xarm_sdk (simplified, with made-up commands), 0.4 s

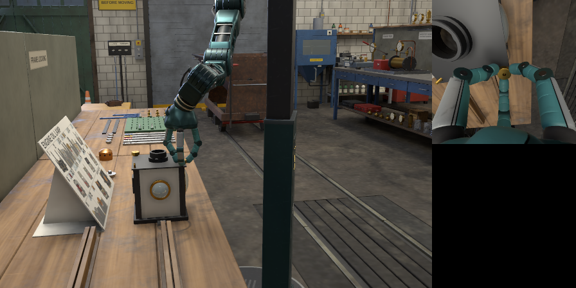R 118 523 187, 1 0 -100, -95 31 -1, 20, tips 0 -18 151, 16 9 151, -16 9 152. Base. Camera -254 1669 517, 22 -95 -23, -97 -23 -1
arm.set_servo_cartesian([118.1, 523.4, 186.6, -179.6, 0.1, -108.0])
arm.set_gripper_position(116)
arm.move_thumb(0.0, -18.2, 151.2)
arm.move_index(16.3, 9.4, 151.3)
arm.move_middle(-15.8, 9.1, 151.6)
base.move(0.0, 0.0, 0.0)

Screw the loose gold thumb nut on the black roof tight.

arm.set_servo_cartesian([117.9, 523.9, 187.1, -180.0, -0.4, -76.5])
arm.set_gripper_position(136)
arm.move_thumb(0.0, -20.5, 151.2)
arm.move_index(17.7, 9.6, 151.4)
arm.move_middle(-17.2, 10.4, 151.7)
